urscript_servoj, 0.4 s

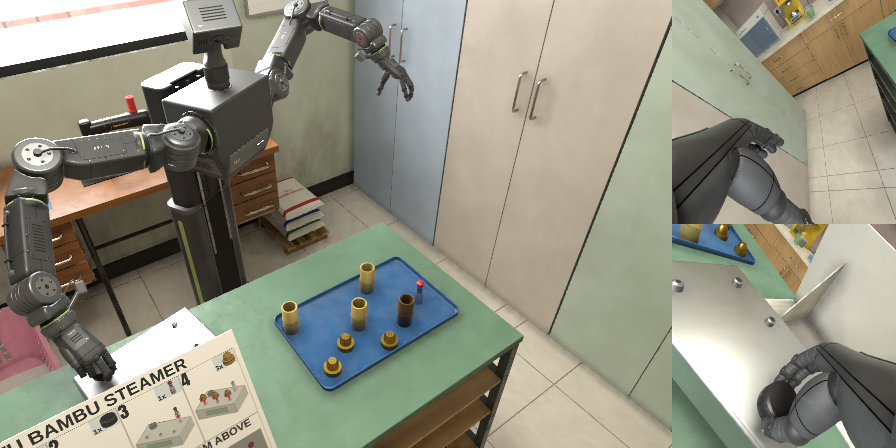R joints 65 124 -98 86 142 -38 -60, 204 -678 92, -2 0 -100, 99 -10 -2, 32, tips 13 16 104, 20 60 105, 5 61 106, -8 34 53, -18 33 48. L joints 26 118 -15 122 102 -54 27, 412 389 296, 0 0 -100, -100 0 0, 81, tips 13 10 103, 18 -89 104, 3 -90 105, -11 -90 102, -24 -88 86. Torso joints 735. Base. Camera 915 -991 929, -36 70 -62, 89 45 -2
servoj([1.1316, 2.1634, -1.7034, 1.5051, 2.4814, -0.6676, -1.0476]) # right
rq_move(153) # right
set_thumb([0.013, 0.016, 0.104]) # right
set_index([0.020, 0.060, 0.105]) # right
set_middle([0.005, 0.061, 0.106]) # right
set_ring([-0.008, 0.034, 0.053]) # right
set_little([-0.018, 0.033, 0.048]) # right
servoj([0.4607, 2.0535, -0.2672, 2.1314, 1.7831, -0.9438, 0.4708]) # left
rq_move(0) # left
set_thumb([0.013, 0.010, 0.103]) # left
set_index([0.018, -0.089, 0.104]) # left
set_middle([0.003, -0.090, 0.105]) # left
set_ring([-0.011, -0.090, 0.102]) # left
set_little([-0.024, -0.088, 0.086]) # left
set_torso([0.735])
set_base([0.000, 0.000, 0.0000])

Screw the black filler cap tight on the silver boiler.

servoj([0.5619, 2.2376, -1.5492, 1.7753, 2.4882, -0.0863, -0.3521]) # right
rq_move(203) # right
set_thumb([0.016, 0.049, 0.092]) # right
set_index([0.018, 0.041, 0.099]) # right
set_middle([0.004, 0.040, 0.097]) # right
set_ring([-0.008, 0.034, 0.051]) # right
set_little([-0.017, 0.034, 0.046]) # right
servoj([0.4681, 2.0548, -0.2729, 2.1330, 1.7854, -0.9435, 0.4687]) # left
